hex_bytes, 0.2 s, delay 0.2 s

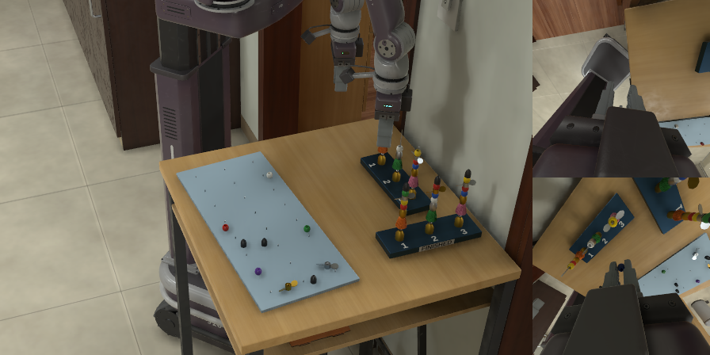R 252 974 1429, 0 100 -1, -16 -1 -99, 13. L 187 1030 1751, -1 100 1, 2 1 -100, 26. Camera 1937, 0 60 80, 100 -1 0

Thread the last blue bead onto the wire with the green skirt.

8717407BF8108057E9E648037F9801800800800B7F
